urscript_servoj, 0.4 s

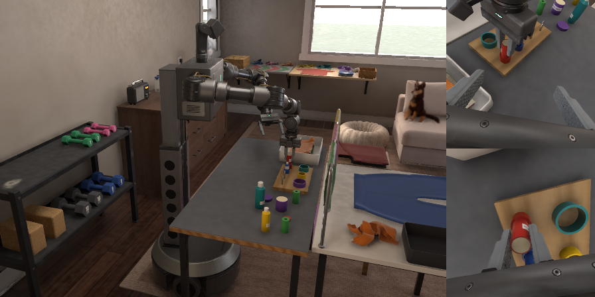R joints 86 -6 -115 69 -65 5 85, 537 -1 82, 0 0 -100, 99 -14 0, 26. L joints 70 53 -99 130 -22 -23 75, 434 113 179, 32 -71 -63, -91 -41 0, 107. Torso joints 788. Base. Camera 524 -2008 906, -16 92 -36, 98 18 1
servoj([1.5036, -0.0983, -2.0122, 1.1988, -1.1392, 0.0912, 1.4754]) # right
rq_move(194) # right
servoj([1.2166, 0.9255, -1.7295, 2.2682, -0.3826, -0.3970, 1.3032]) # left
rq_move(6) # left
set_torso([0.788])
set_base([0.000, 0.000, 0.0000])

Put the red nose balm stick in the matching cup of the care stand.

servoj([1.4856, -0.1036, -2.0216, 1.1776, -1.1277, 0.0854, 1.4633]) # right
rq_move(205) # right
set_base([0.000, 0.000, -0.0002])
